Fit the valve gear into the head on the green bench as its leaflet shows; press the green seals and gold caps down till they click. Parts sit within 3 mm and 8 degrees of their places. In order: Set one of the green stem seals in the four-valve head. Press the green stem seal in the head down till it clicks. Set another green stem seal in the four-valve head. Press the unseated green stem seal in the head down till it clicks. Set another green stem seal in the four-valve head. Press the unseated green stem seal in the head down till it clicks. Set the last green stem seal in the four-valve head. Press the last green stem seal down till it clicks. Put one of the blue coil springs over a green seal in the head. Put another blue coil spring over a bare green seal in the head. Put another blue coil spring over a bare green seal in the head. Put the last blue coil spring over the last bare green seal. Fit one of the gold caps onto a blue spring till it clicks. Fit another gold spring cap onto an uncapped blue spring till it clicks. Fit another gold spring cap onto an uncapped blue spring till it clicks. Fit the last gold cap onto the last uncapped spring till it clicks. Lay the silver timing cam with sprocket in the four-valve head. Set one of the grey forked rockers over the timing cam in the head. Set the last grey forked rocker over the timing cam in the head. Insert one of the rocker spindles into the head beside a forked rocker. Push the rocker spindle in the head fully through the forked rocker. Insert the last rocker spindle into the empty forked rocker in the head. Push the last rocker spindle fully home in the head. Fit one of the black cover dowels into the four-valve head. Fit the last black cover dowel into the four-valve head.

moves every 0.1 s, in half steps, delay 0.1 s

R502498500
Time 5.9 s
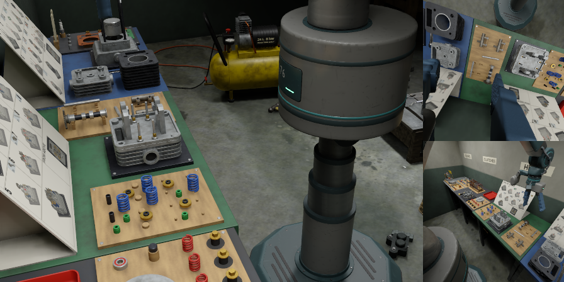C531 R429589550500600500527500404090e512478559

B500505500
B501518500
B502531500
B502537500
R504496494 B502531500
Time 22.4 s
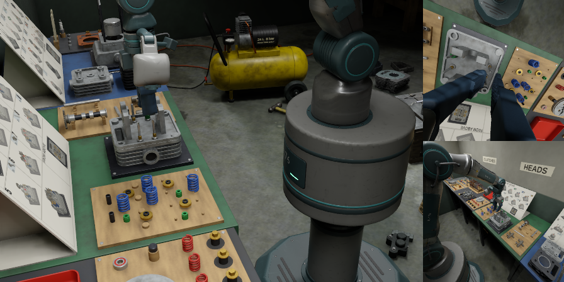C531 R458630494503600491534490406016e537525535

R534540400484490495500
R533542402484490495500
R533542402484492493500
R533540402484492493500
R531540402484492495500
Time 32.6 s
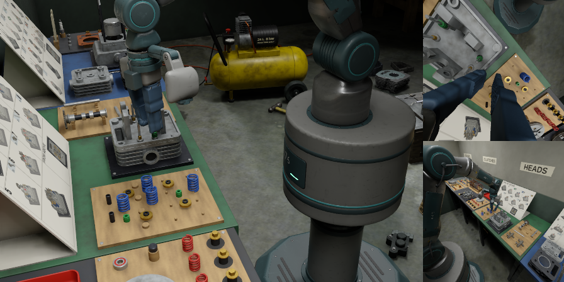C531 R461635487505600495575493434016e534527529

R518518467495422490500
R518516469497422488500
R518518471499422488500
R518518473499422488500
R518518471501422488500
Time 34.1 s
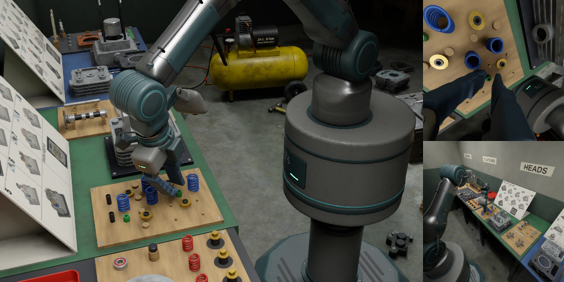C531 R473654463516594530544466583016e523546501

hold
R502498502500500502500
hold
R502504504
R503518510
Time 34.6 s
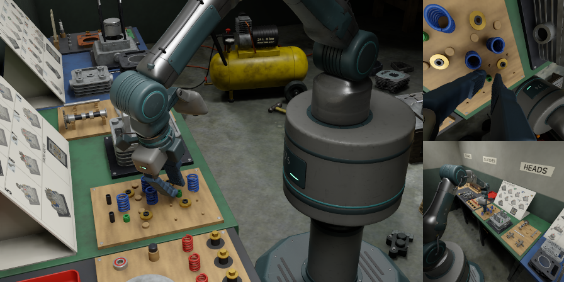C531 R473654463516594530544466583016e523546501

R503526512
R504522508
R502512504
R502504504
R502502504500500502492
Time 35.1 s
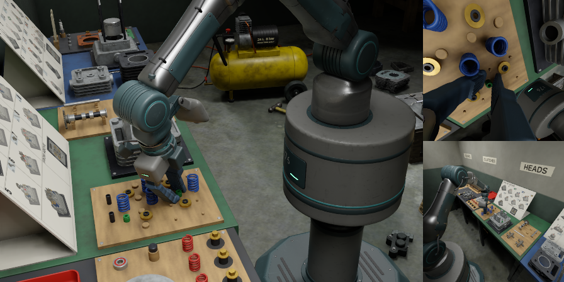C531 R473659465516594530544466583016e522547500

hold
hold
hold
hold
R502498502500500500495
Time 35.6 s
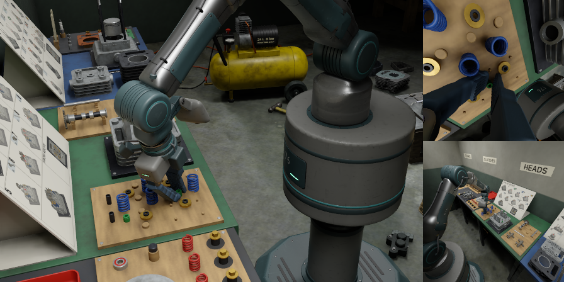C531 R473660465515594530544466583011e522547500

hold
hold
hold
R502474504
R502448504
R500418506
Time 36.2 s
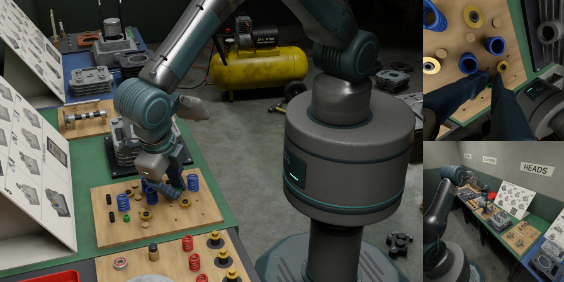C531 R473657465515594530544466583011e523547501

R499402510500504498500
R495392516500514498500
R491394526500526500500
R484410541500534500500
R479432557500536500500
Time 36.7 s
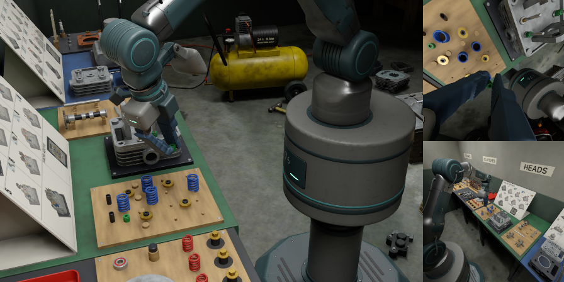C531 R472631469519594528555467577011e528538508

R472460569500538498500
R470482572500538498500
R468494572502538500500
R470496572502536500500
R470494570500536500500
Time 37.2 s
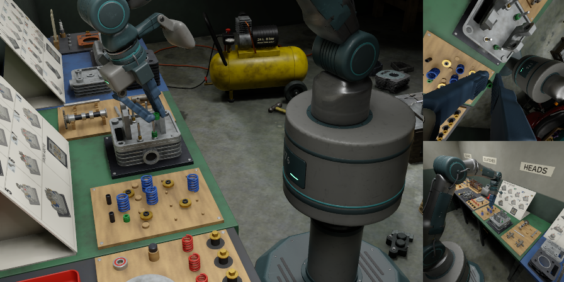C531 R463624486528594520578466553011e525535519

R470494572500536500500
R470496574500538500500
R468496576500538500500
R464496580502536502500
R463500584502536502500
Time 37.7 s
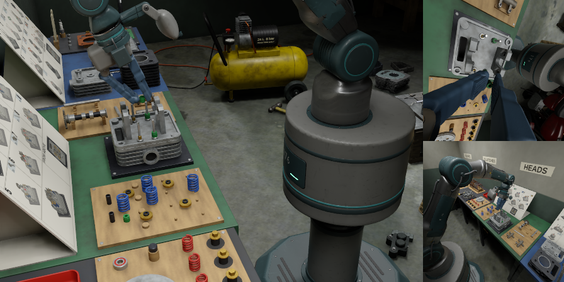C531 R454623506533594508591466524011e520535530

R466516580500532500500
R468532572500524500500
R479540545500514500500
R493536518
R502520502502500502500
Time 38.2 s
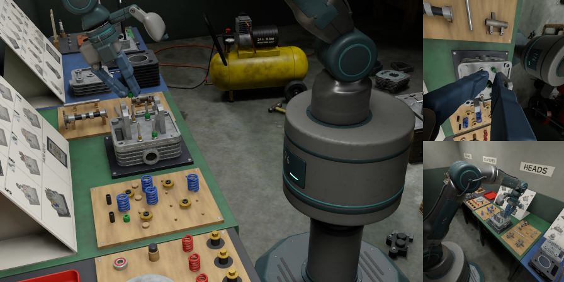C531 R446630523534594501594466503011e513539539

hold
hold
hold
R502500498
R502502498504500498500
R502504498
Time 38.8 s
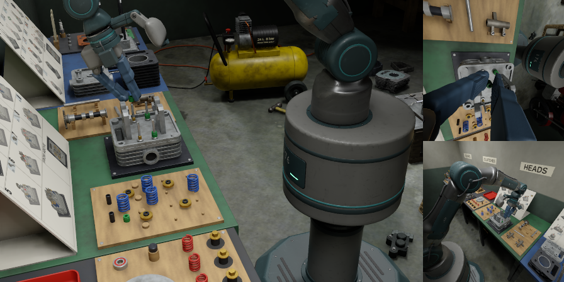C531 R446632523534594501594466503011e513539539

R502504498504500498500
R502510500
R502516500
R502520500
R502518500500500500510
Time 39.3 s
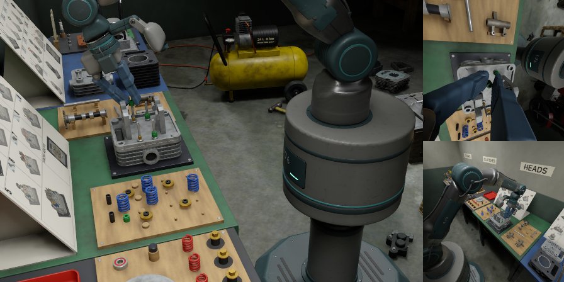C531 R446635522535594504594465502011e511541538

R502510500500500502505
hold
hold
hold
hold
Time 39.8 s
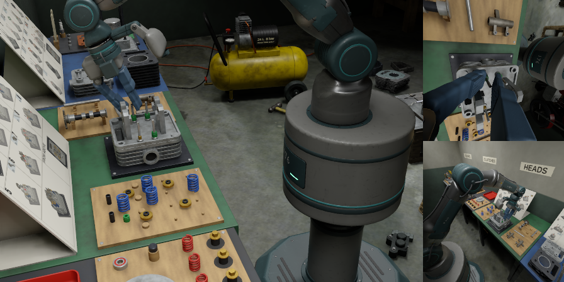C531 R446638522534594504594466502016e511541538

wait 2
R502498500500500506500
R500498500497498512500
R500498500497498516500
R500498500497500518500
R498498500497500518500
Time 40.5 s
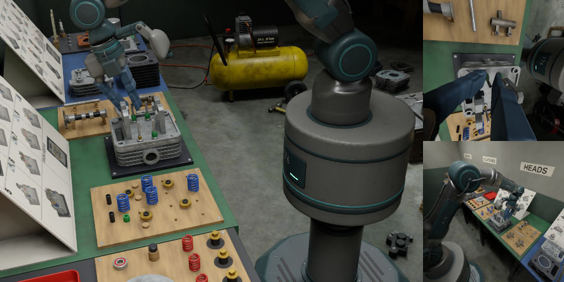C531 R446638522528596503596472504016e514538538

R498498500499500518500
R498500500499500518500
R500500500497500520500
R498502500499500518500
R498504500499500518500
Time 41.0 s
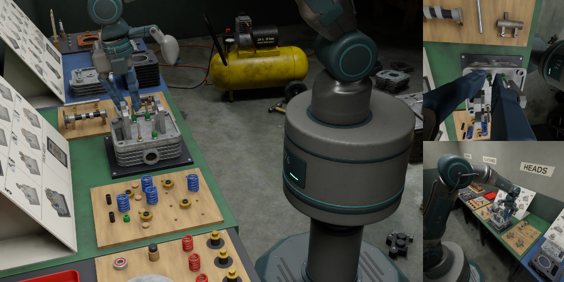C531 R445639522511599501599489504016e522532539

R498508500499500514500
R500510500499500512500
R500516500
R500522500
R500524500
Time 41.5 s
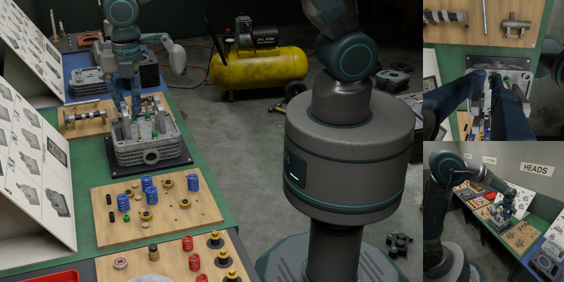C531 R444641522499600500600501504016e526530540

R502532500
R500532500
hold
hold
R502512502
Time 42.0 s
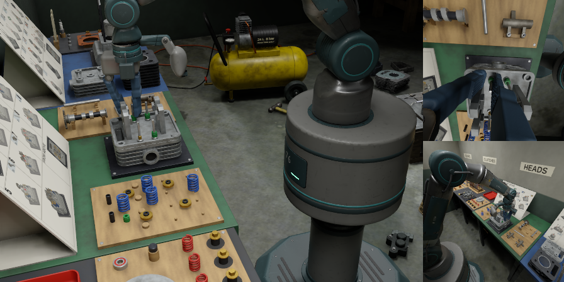C531 R444642522499600499600501504016e525530540

R504490500
R506460500
R506428498
R509406486500494500500
R508408466500486498500
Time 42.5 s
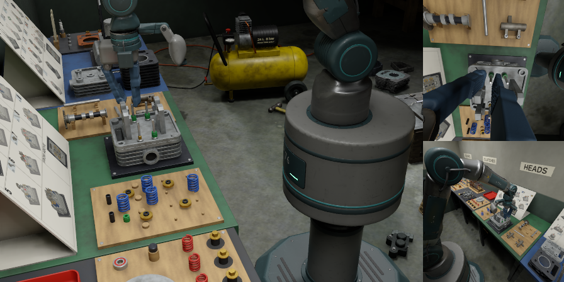C531 R445632522500600500600500504016e529528540

R505442438502476494500
R507480418502470492500
R507508412503466490500
R509516418503464490500
R508520426503464490500
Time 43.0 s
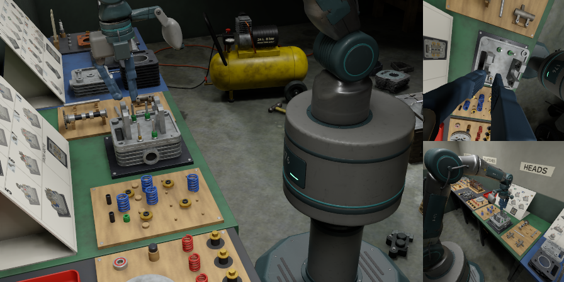C531 R446624504506600503596494529016e529529534

R508520432503464490500
R508518436502464492500
R508518436502464492500
R507518438504464492500
R505518438504464492500
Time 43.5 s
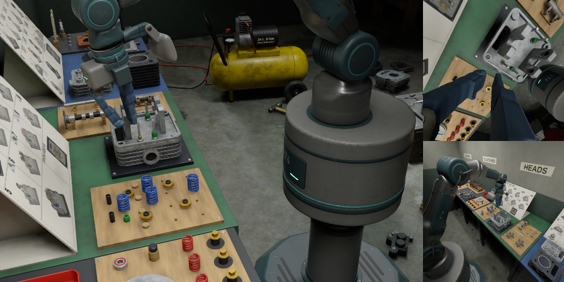C531 R448629485512599510580485558016e522536523

R505516438504466494500
R505516438506466494500
R505518438506464494500
R506518436506464494500
R504518434506464494500
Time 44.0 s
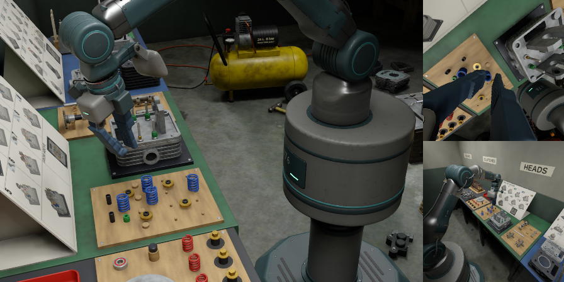C531 R450635468513597520555476580016e517546510

R504520430508466496500
R504526426508466496500
R506534424506466496500
R504552434506470498500
R503564450504476500500
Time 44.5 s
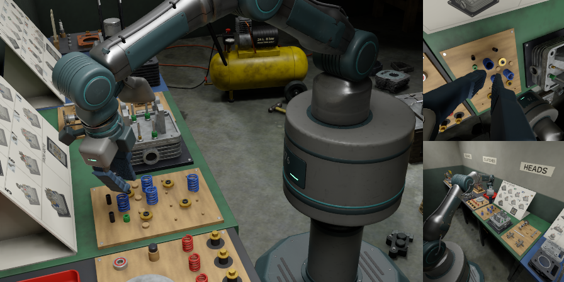C531 R451643448509595531526468591016e514561494

R504558472502488500500
R502542492500496500500
R502520500
R502504502
hold
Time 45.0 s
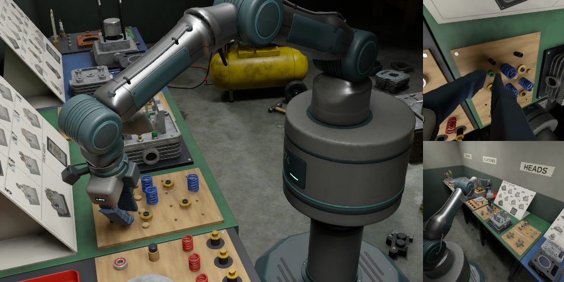C531 R451654443507594534519466592016e512571487

hold
hold
hold
R502496504
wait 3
R502510508
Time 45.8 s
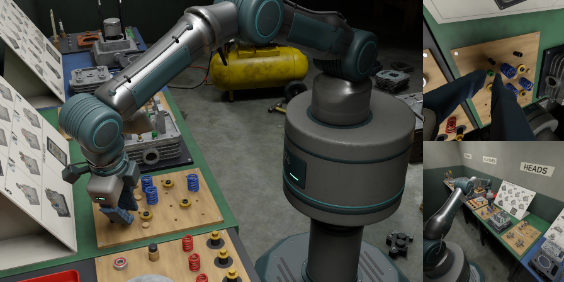C531 R451654443506594533519466592016e512570487

R503524512
R503526512
R502518508
R502508506
hold
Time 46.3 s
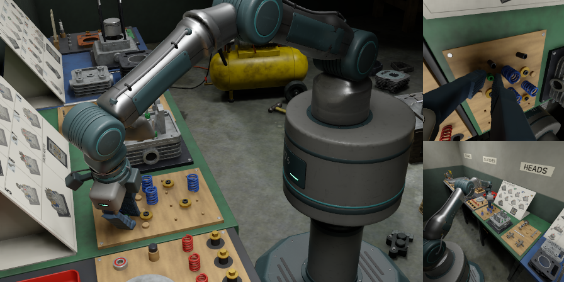C531 R451659445506594533519466592016e512571487

R502500504500502500492
hold
hold
hold
hold
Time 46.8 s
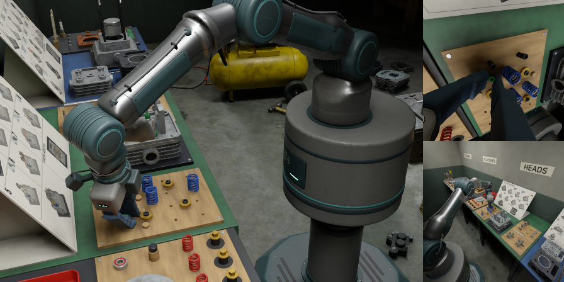C531 R451660445507594533520466592012e512571488

hold
R502498502500500500495
hold
hold
R502474504
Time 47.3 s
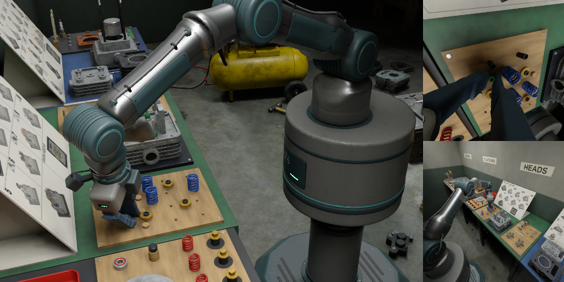C531 R451660445507594533520466592011e512571487

R502446504
R502412506
R503396512500504500500
R503388522500512500500
R504394536500522500500
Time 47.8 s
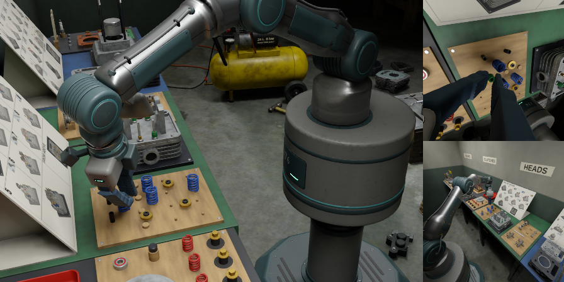C531 R451644446507594533521466592011e514565490

R504420564500530498500
R507450591500536498500
R508480607500538500500
R508498609502538500500
R508508611502536500500
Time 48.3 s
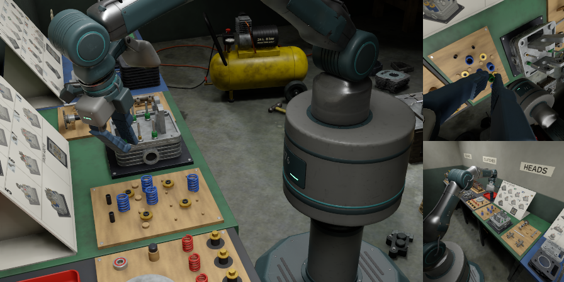C531 R452627464515594529545467583011e516550503

R506510612500536498500
R506508610500532500500
R506510601500524500500
R506512572502514500500
R504514544502508500500
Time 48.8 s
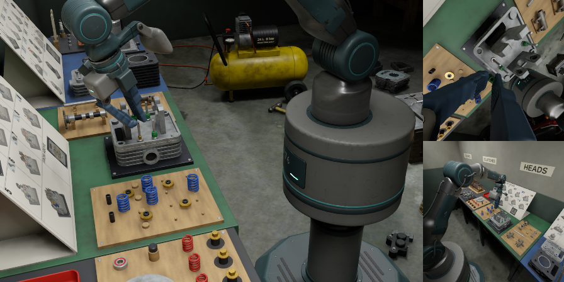C531 R453630492524594523567467566011e518540520

R501510518
R502502506
hold
hold
hold
hold
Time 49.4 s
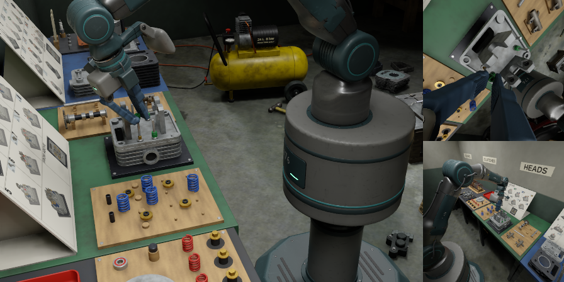C531 R453632498525594523570466563011e518539522

R502498500
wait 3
R502500500
R502504500502500498500
R502506500
R500508502502500498500
R502512502
R502516502
